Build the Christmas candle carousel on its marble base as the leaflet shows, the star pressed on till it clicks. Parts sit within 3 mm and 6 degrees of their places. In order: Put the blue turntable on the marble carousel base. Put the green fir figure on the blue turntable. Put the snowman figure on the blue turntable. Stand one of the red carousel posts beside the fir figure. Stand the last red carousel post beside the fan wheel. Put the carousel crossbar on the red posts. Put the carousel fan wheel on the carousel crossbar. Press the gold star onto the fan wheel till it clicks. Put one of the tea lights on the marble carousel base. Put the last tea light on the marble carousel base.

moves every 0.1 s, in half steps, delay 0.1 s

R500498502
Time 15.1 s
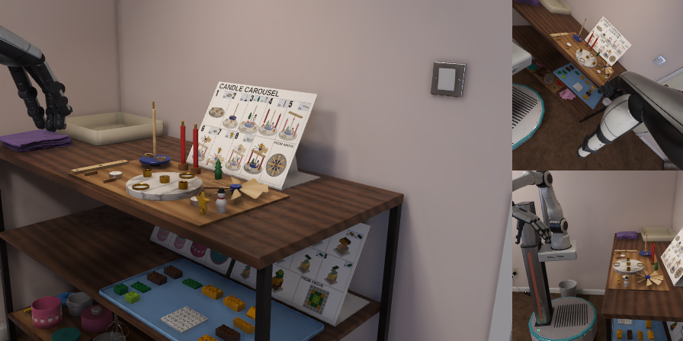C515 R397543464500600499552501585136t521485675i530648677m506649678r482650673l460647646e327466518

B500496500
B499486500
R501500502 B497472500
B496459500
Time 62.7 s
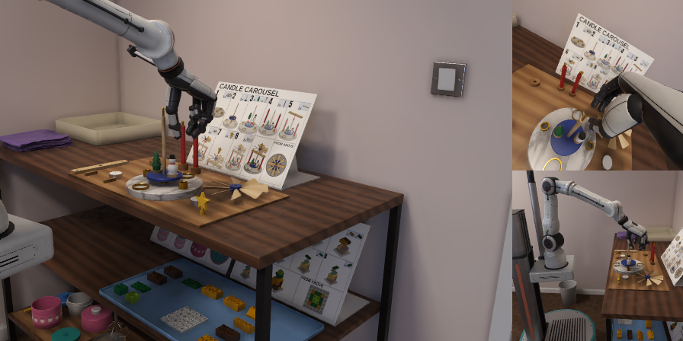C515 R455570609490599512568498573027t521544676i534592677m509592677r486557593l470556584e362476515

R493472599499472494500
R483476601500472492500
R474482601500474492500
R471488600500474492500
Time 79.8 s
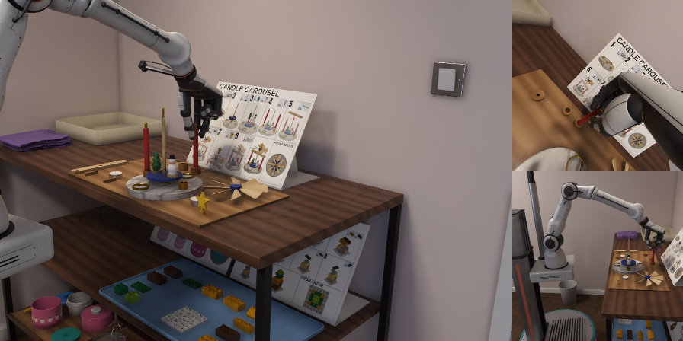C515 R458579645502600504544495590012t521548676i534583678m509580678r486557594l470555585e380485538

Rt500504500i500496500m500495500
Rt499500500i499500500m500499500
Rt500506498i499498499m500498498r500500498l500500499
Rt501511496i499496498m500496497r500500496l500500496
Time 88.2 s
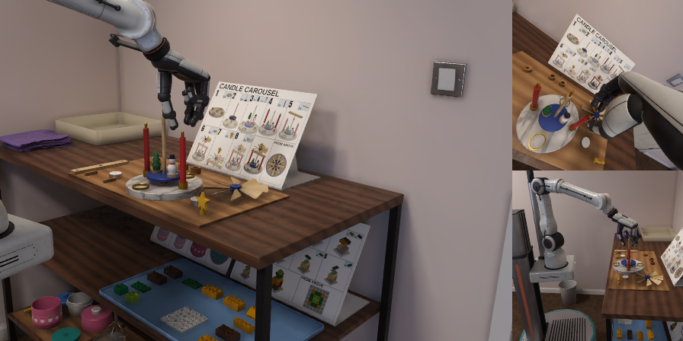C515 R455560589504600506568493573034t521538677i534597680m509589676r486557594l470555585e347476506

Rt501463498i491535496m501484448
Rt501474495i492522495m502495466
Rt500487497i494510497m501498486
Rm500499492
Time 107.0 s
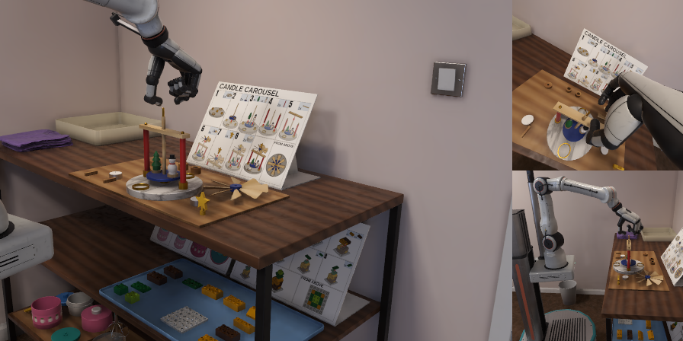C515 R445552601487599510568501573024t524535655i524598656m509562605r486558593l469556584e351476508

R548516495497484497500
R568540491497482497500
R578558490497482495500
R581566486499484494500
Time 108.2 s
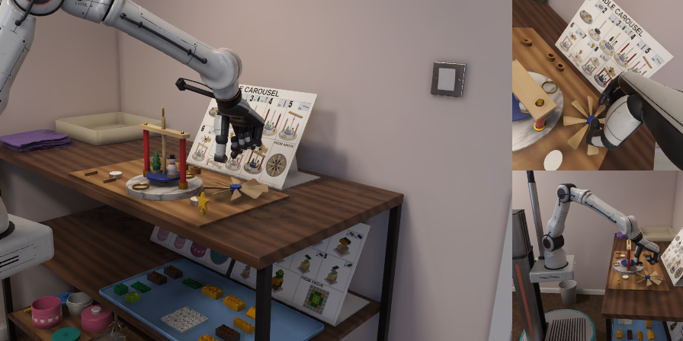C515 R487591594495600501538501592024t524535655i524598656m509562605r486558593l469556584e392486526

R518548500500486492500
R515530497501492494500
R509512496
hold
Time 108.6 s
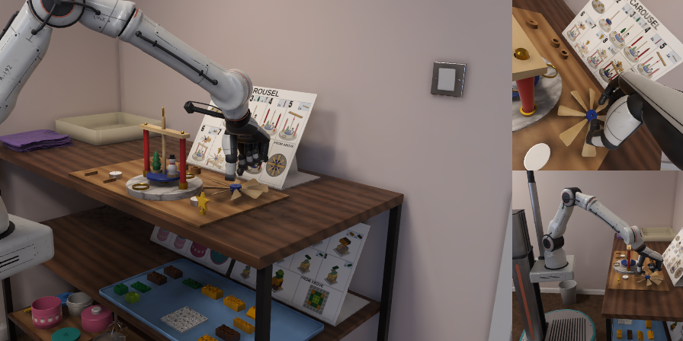C515 R491601594499600500529500596024t524535655i524598656m509562605r486558593l469556584e401492528

R498496500500500498500
hold
R498500500
R496512499
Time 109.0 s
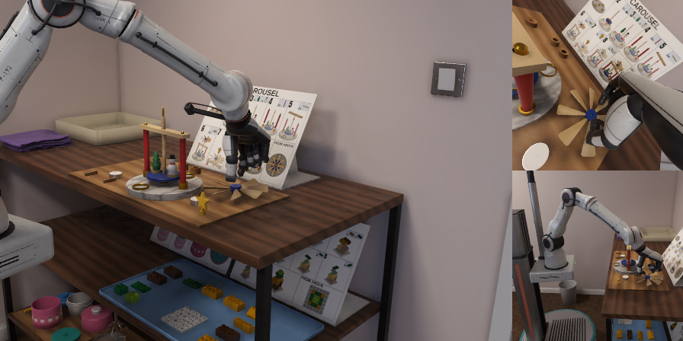C515 R492601594500600500529500596024t524535655i524598656m509562605r486558593l469556584e401492528

R496522501499498498500
R496524501
R498520500
R499510498
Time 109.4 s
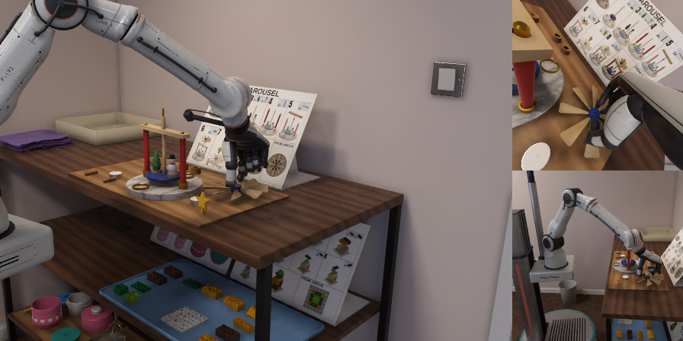C515 R491606595501600499528500596024t524535655i524598656m509562605r486558593l469556584e402493529

R499502498
hold
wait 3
R498496500
hold
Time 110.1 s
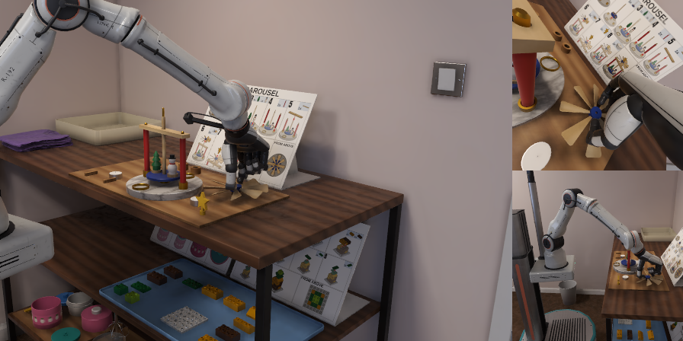C515 R491607595501600500528500596024t524535655i524598656m509562605r486558593l469556584e403493529

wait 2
Rt501507500i501495500
hold
Ri500495500
Ri500495500
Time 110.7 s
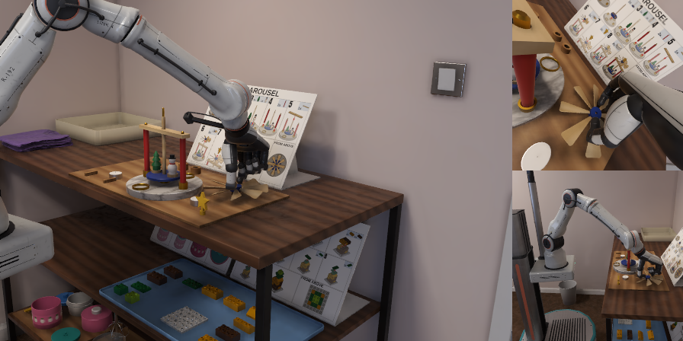C515 R491607595501600500528500596017t524540655i525595656m509562605r486558593l469556584e403493529

Rt499496500i500495500
Rt499495500i500495500
Ri501495500
Ri501495500
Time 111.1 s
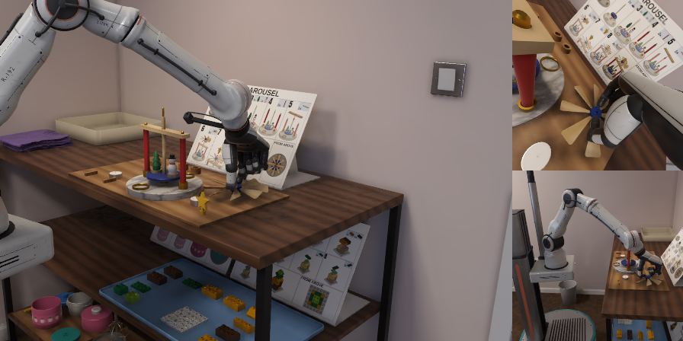C515 R491607595501600500528500596016t524538655i525589657m509562605r486558593l469556584e403493529

Ri500495500
Rt501504500i500499500
Rt501507499i500497498m500500498r500500499l501500499
Rt501507499m500500496r500500496l501500497
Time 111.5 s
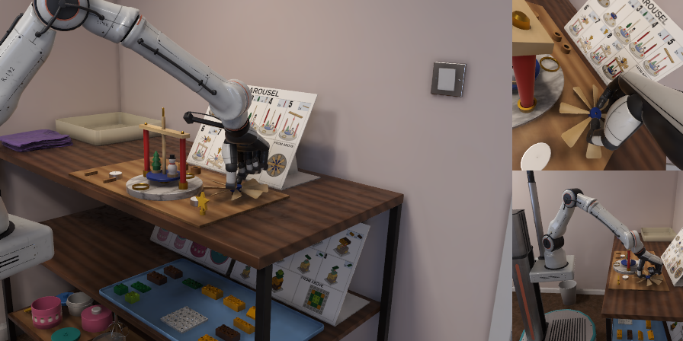C515 R491607595501600500528500596015t524537655i525586657m509562605r486558593l469556584e402493529

Rt501506499i501496498m500500495l501500496
Rm500500496r500500496
Rt501506498i501495498m500500496r500501496l500501497
Rt501506498i501494498m500500496r500501496l500501497
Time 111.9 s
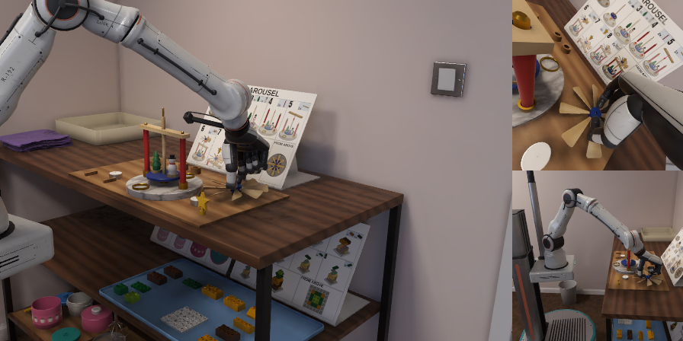C515 R492607595501600500528500596012t524541655i525586657m509562600r486557590l470556581e402493529

Rt501507497m500500496r500501496l500501497
Rt501508497i501493497m500501496r500501497l500501497
hold
R498488500t501509497i501492497m500501497r499501497l500501498
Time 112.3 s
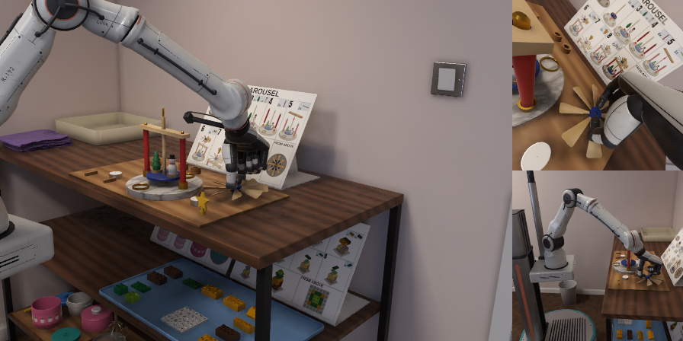C515 R492607595501600500528500596012t524541655i525586657m509562595r486558585l469557577e402493529

R498470500
R497446503t501510496i502491496m500501497r500501497l500501497
R496424509
R492408517500498500500m500501497r500502498
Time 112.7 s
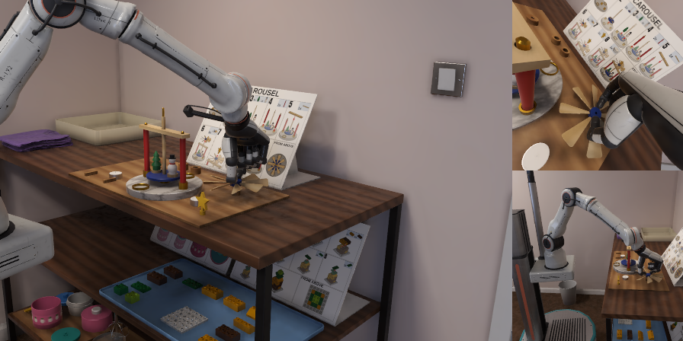C515 R491601595501600500528500596012t524541655i525586657m509563592r486559582l469559574e400491528

R484402523
R477400529
R470402532500498500500
R462406530
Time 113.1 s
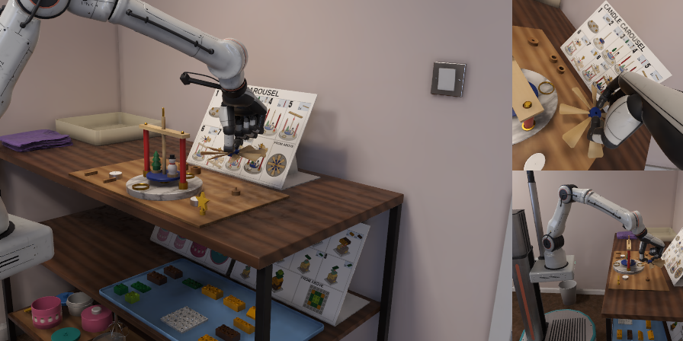C515 R488580600501600500528500596013t524541655i526586657m509564589r486561580l469559573e393487527

R454410530500498502500
R446412529
R437418522498496501500
R427424516
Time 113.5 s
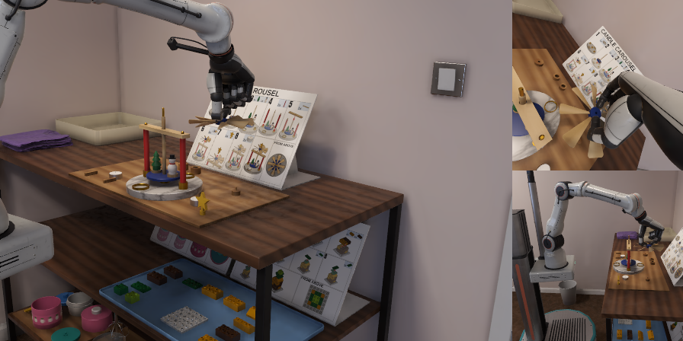C515 R479561607501600500527500596013t524541655i526586657m509564589r486561580l469559573e384483526

R418434508
R409452495500498502500
R403470484500496502500
R408492479
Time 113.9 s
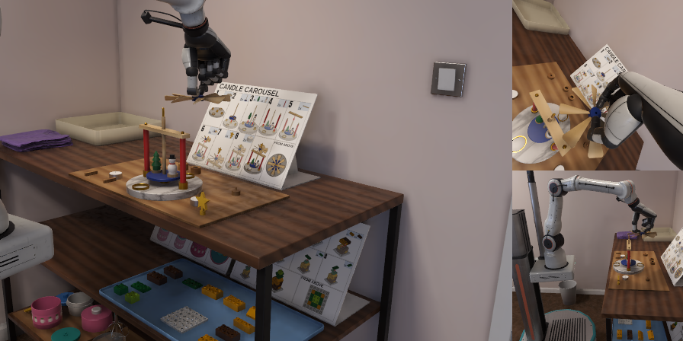C515 R462547608501600499525501597013t524541655i526586657m509564589r486561580l469559573e370478520

R421512479
R440522486
R458520494
R478514499
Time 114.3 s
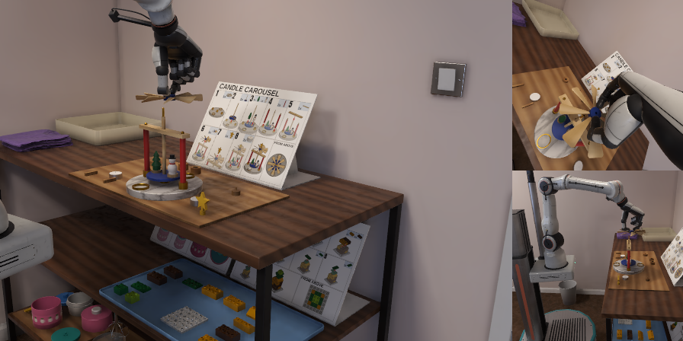C515 R445548604502600499524500597013t524541655i526586657m509564589r486561580l469559573e357476512

R492506500
hold
hold
hold
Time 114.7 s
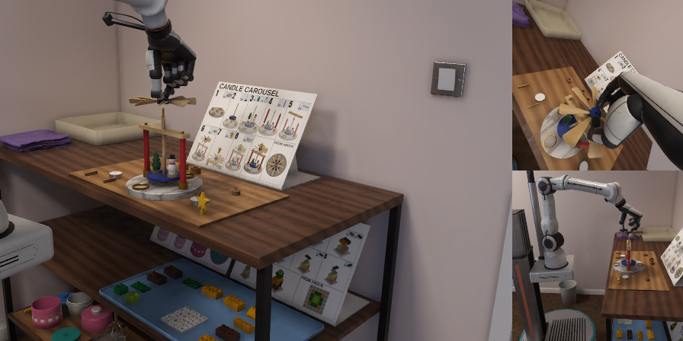C515 R442550604501600499524501597013t524541655i526586657m509564589r486561580l469559573e356476511

hold
R500500498
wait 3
R499502496502500500500
R499506496504502499500
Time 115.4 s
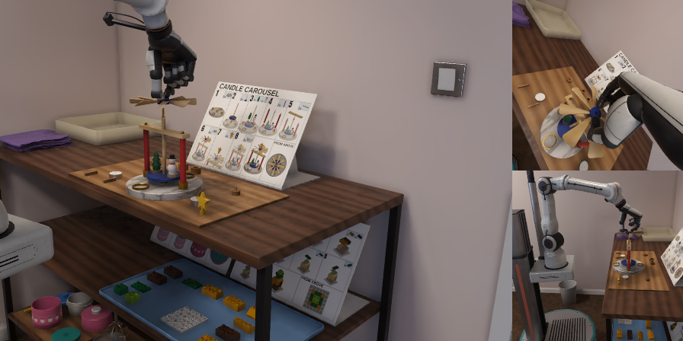C515 R442550604501600499524501597013t524541655i526586657m509564589r486561580l469559573e356476511

R501508496505504497500
R499510496
R499510498502500499500
R498510500
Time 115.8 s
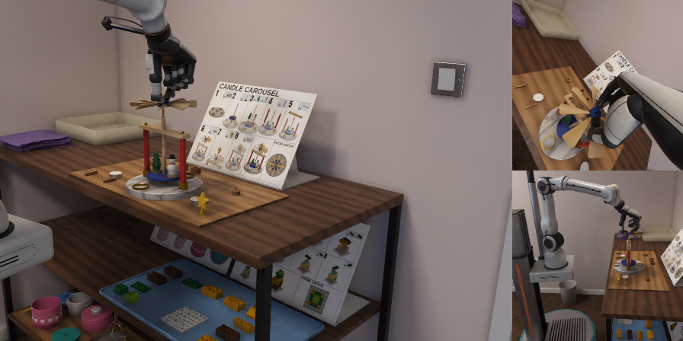C515 R442552604502600501525498597013t524541655i526586657m509564589r486561580l469559573e354476510

R500508500
R500508500
R500510498
R499510498
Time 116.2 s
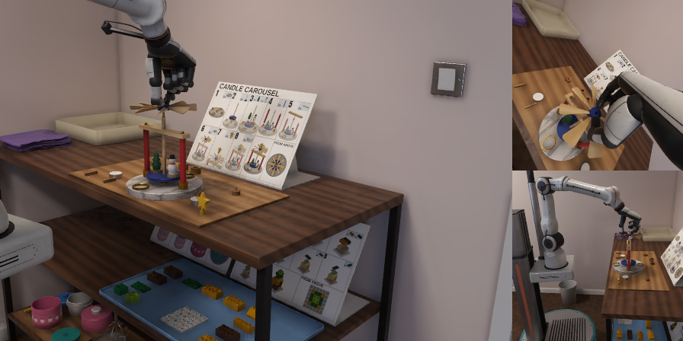C515 R442554604502600502525498597013t524541655i526586657m509564589r486561580l469559573e354476510

R498510500
R498510500
R500510498
R500510498
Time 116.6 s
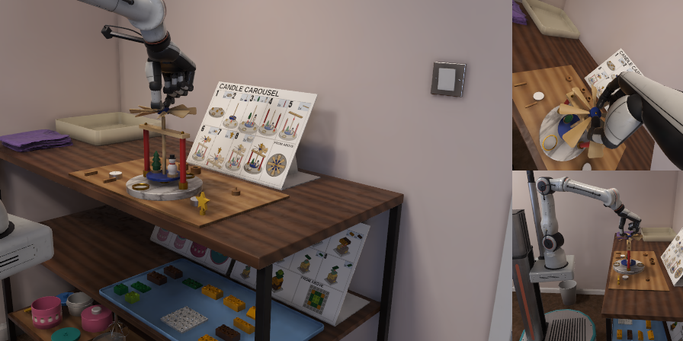C515 R442557604502600502525498597013t524541655i526586657m509564589r486561580l469559573e355476510

R500508498
hold
hold
R498498500t502508497i501493497r500500499
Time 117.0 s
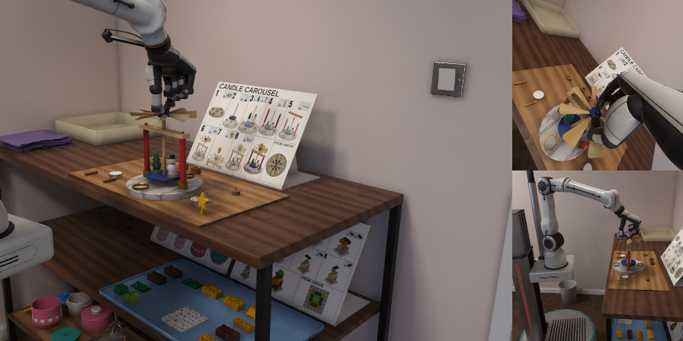C515 R442559604502600502525498597013t524541655i526586657m509564589r486561580l469559573e355476511

Rt501503499i500498499
Rt500499500i500501500r499500500
Rt500498500r500500501
Rt499497500i500502500
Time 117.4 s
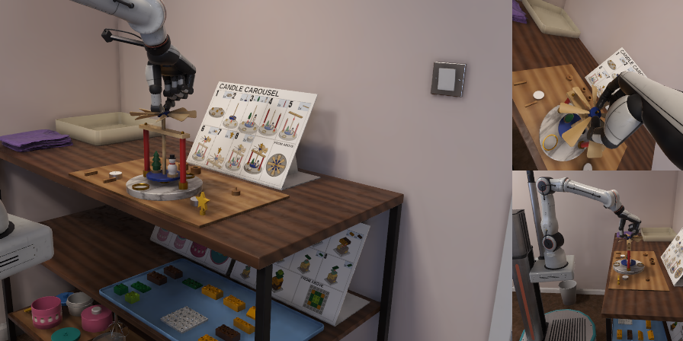C515 R442559604502600502525498597013t524541655i525586657m509564589r486561580l469559573e355476511

Rt499495500i499508500m500499505r500499502l501498503
Rt499493500i498510499m500499508r500499502l501497504
Rt500497499m500499508r500497509l501498507
Rm499500508r500498508
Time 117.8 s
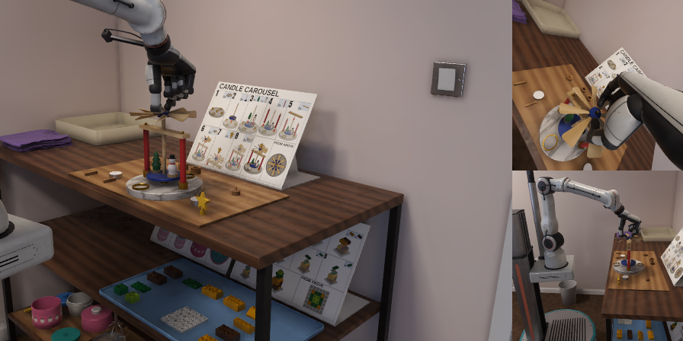C515 R442559604502600502525498597021t523536655i525594657m509563594r486560582l469557575e355476511

Rm499499507r500499506l501500503
Rt500501500m500499507r500500503l500500502
Rr500500503l500500502
Rm500500502l500500502
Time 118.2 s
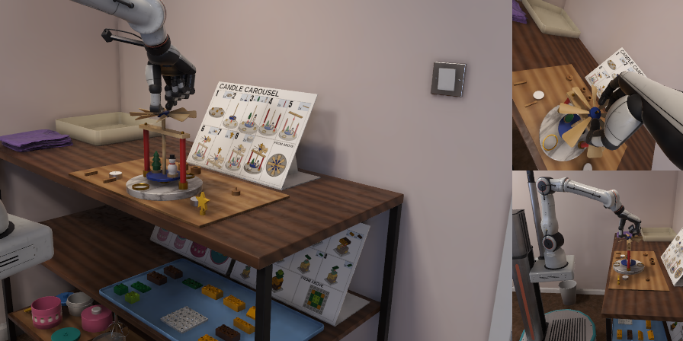C515 R442559604502600502525498597023t524535654i524597656m509562603r486558590l469556580e355476511

Rr500500502l501500502
Rl501500502
R500496498
R500476498l500499502
R499456498
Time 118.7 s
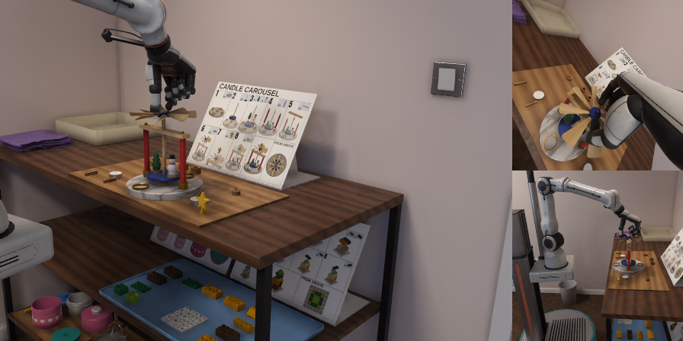C515 R442558604502600502525498597023t524536654i524597656m509562605r486558593l470556584e355476511

R499452498
R498464500
R500480500
hold
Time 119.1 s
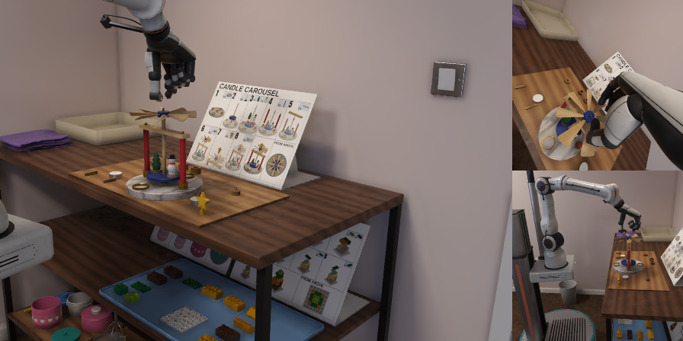C515 R442550604502600502525497597023t524536654i524597656m509562605r486558593l469555585e354476510

hold
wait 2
Rt500497505i500504506m500500506
Rt500484517i499520518m499502527
Rt500467522i502538521m498531559
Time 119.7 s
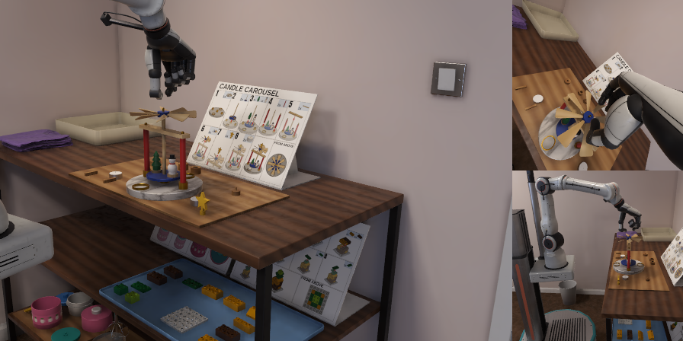C515 R442549604502600502525498597024t523535655i524598658m509562606r486558593l469555585e354476510

Rt501457515i509542513m500576563
Rt499465504i510528502m501574541
Rt498481498m502550512
Ri503504499m501523501
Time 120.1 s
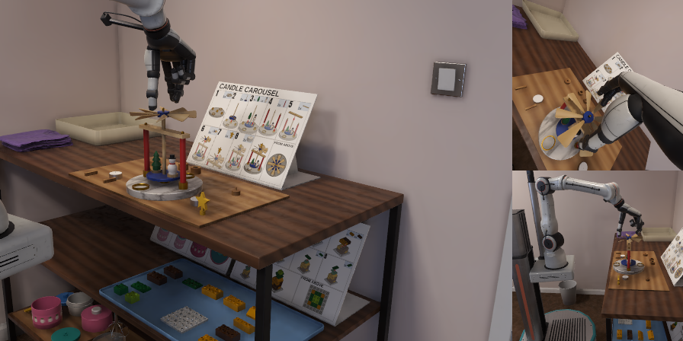C515 R442549604502600502525498597123t524491677i531645678m508626677r486558593l469555585e354476510

hold
hold
hold
hold
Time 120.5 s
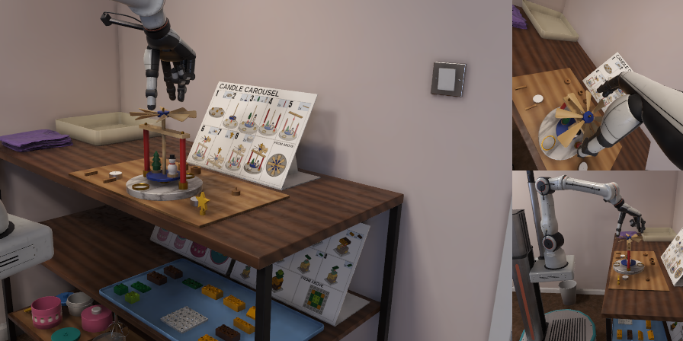C515 R442549604502600502525498597136t522485675i534649677m509649678r486558593l469555585e354476510

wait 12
R511494488500502500500t500507502i500498501m500499500
R526490475500504500500t500514502i500493501m500493500
R546486461502510500500t500517502i500489501m500489500
R558488454501516502500t500513500i500488500m500489500
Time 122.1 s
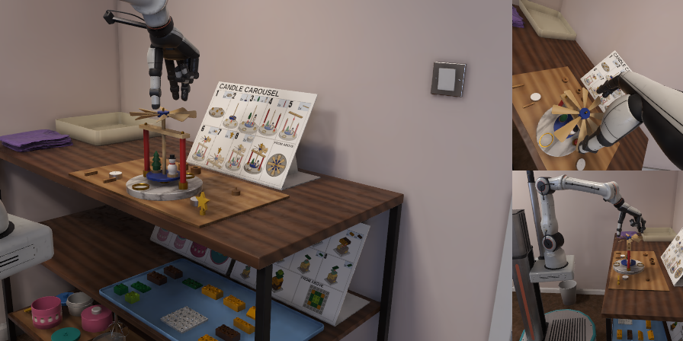C515 R446548600502600502527497596128t522495677i533643678m509644678r486558593l469555585e354476510

R564496445500522502500t499510500i500489500m500489500
R565508441500526500500t499510500i500489500m500489500
R558526437500528500500t500513500i500488500m500489500
R548540433500526500500t500511500i500489500m500488500
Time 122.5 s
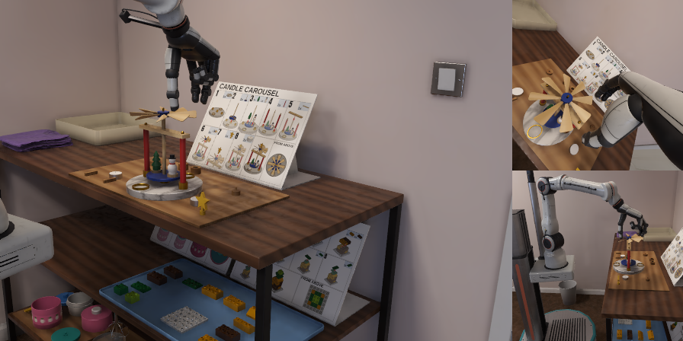C515 R460548589501600503544497590098t521509677i533628678m509630678r486558593l469555585e357476511

R536552434500522500500t500509500i500489500m500488500
R525560438498520500500t500508500i500489500m500488500
R518570441499518498500t500508500i500489500m500488500
R511574445499514498500t500508500i500488500m500488500
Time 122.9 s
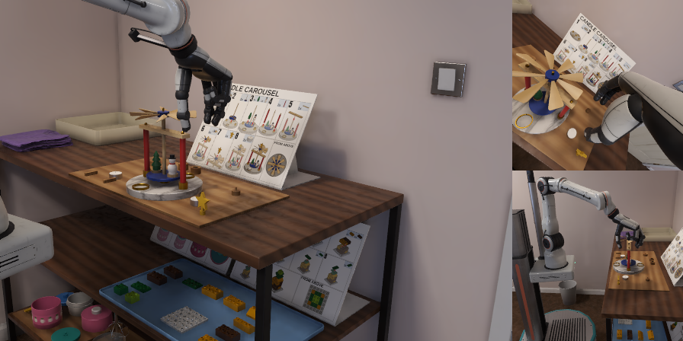C515 R468560575500600504558497581072t521521677i533614678m508615678r486558593l469555585e357476511

R504576449497510497500t500509500i500488500m500487500
R501578453497510497500t500509500i500487500m501487500
R503578453499510498500t500510500i500487500m501487500
R505572454499508498500t500511500i500494500m500494500
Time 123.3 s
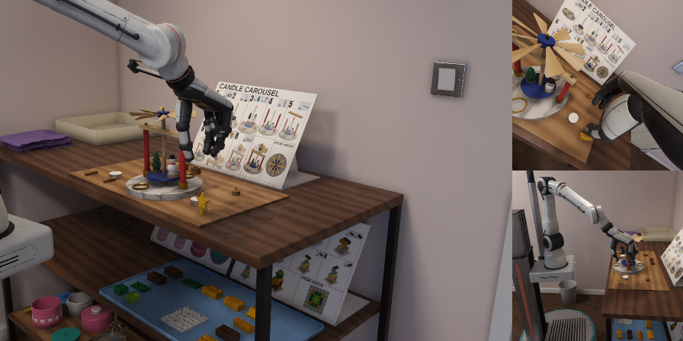C515 R469577564501600503565497576045t521532677i533598678m509598678r486558593l469555585e358476511

R506558458498506500500t500509500i500494500m500494500
R507544463498506500500t500503499i500497499m500497499l501500499
R505530470t500502500i500497500l501500500
R503522480499504498500t500504499i500498499m500498499l501500499
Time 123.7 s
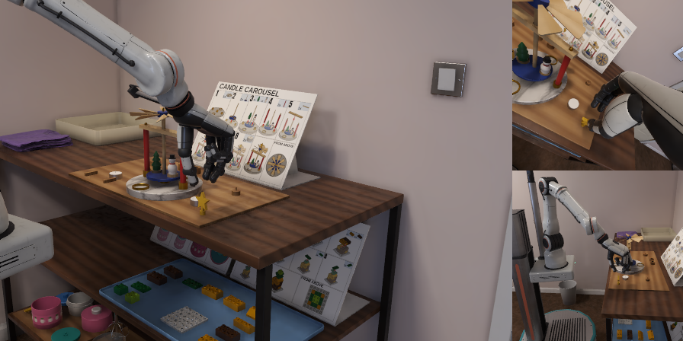C515 R471589555501600503568497573028t521541677i533590678m509591678r486558593l470555585e362476511

R502510490t501509498i500496499m500496499r500500497l500501497
Rt500501500i501500500m500500501r500500501l500501500
Ri500502501m500501501l500500501
R498498500
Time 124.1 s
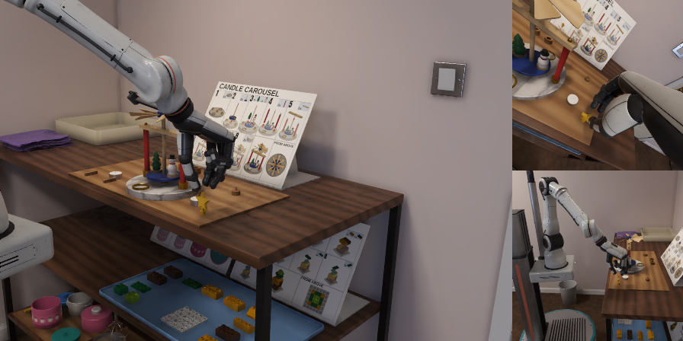C515 R472591553502600502569497572022t522546676i534588677m509589678r486557593l470556583e363476511

Ri500501500
hold
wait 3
R498512501
R498526501
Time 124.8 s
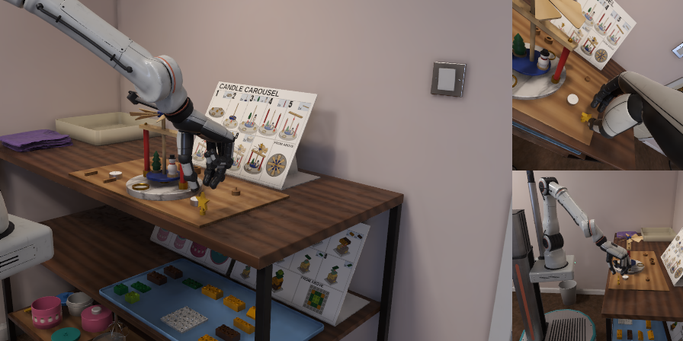C515 R472591553503600502569497572026t521543677i534590678m509590678r486557594l470555585e363476511

R500534502
R500534502
R500528502
R500520500500500500500
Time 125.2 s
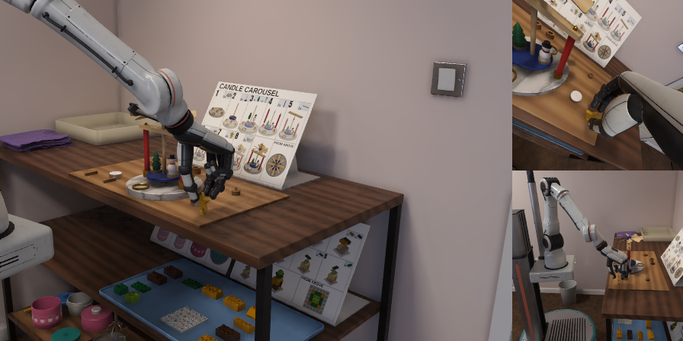C515 R471599554502600502569497572026t521543677i534590678m509590678r486557594l470555585e367477512

R499510498
hold
hold
hold
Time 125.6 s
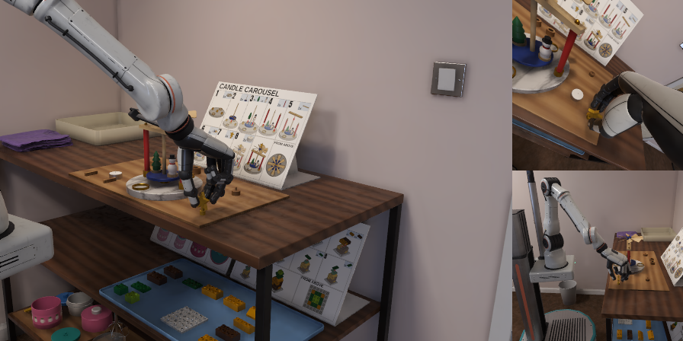C515 R471601554502600502569497572026t521543677i534590678m509590678r486557594l470555585e369477512

Rt500503500i500498500m500497500
Rt500505500i500496500m500494500
Rt500505500i500496500
Rt500505500i500495500m500494500
Rt500504500i500495500m500494500
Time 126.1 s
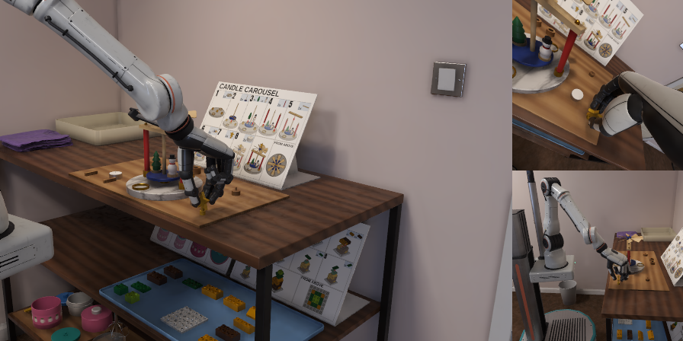C515 R471601554502600502569497572017t521547677i534587678m509585678r486557594l470555585e369477512

Rt500504500i500495500m500494500
Rt500505500i500495500m500494500
Rt500505500i500495500m500494500
Rt500500499i500497500m500499499
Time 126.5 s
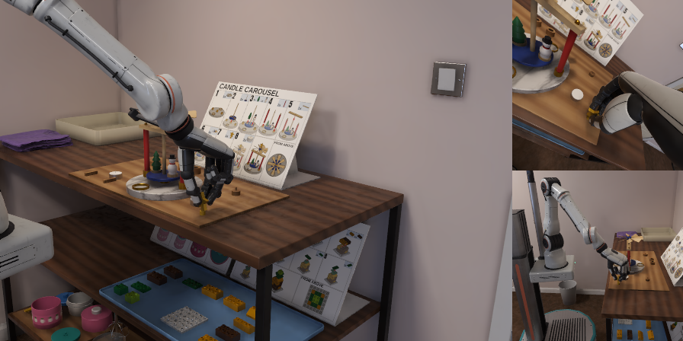C515 R471601554502600502569497572007t522552677i534581678m509578679r486557594l470555585e369477512

Rt501512496i498495498m499494497r500500498l500500498
Rt502525490i497490495m499489493r500500496l501500496
Rt504534486i497486494m498484492r500500496l501501496
Rr500500496l501501496
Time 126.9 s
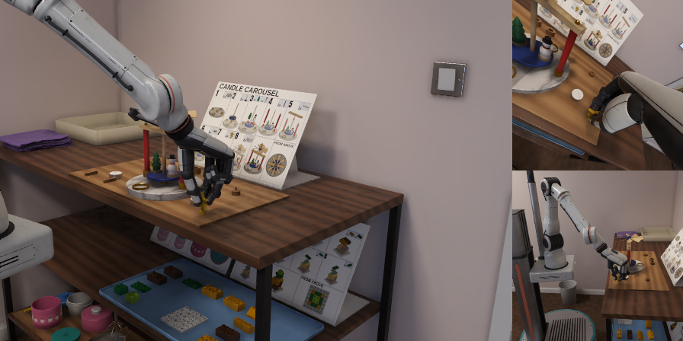C515 R471601554502600502569497572003t521554676i533579678m509577678r486557592l470555583e369477512

Rr500500496l501501496
Rr500500496
Rr499501496l500501497
Rr499501496l500501497
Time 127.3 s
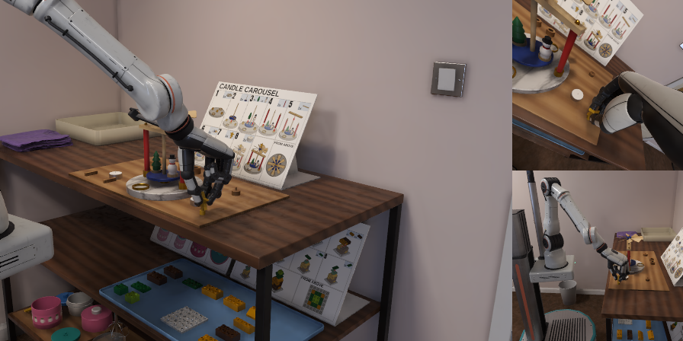C515 R471601554502600502569497572002t521555676i534579678m508577678r486557587l470557578e369477512

R498496500
R498480500t503531487m500484491r500501496l500501497
R497460503500498500500
R486440517500496502500
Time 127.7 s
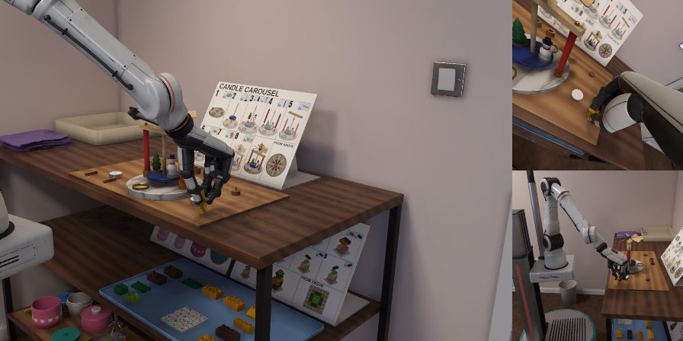C515 R471599554502600502569497572002t521555676i534579678m508577678r486558583l469558575e367477512

R476426531498496501500r500502498l500501499
R474416543497496503500
R478412550499496504500
R488406551499496504500
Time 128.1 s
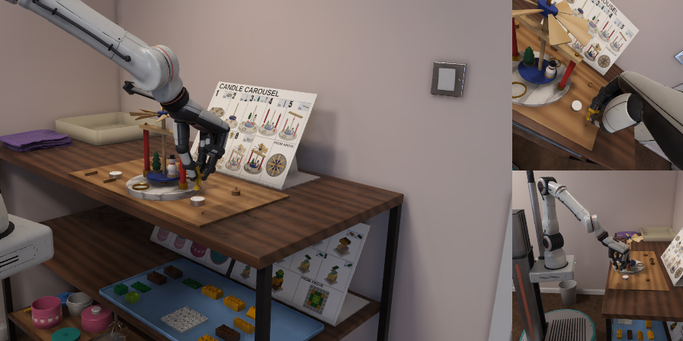C515 R467584559501600501567498574002t521555676i534579677m509577678r486560580l469559573e358476511

R493406548499496504500
R493404546501496502500
R491406547502496500500
R482406549502494500500
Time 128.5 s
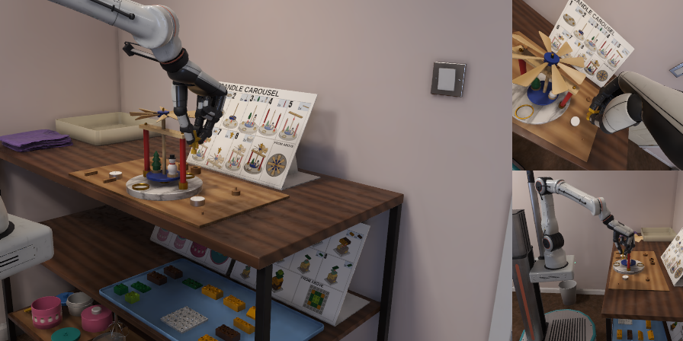C515 R465564570500600501565500576002t521555676i534579677m510577678r486560580l469559573e352476509

R470414550
R456426556502496500500
R446440563502494499500
R439460570502494499500
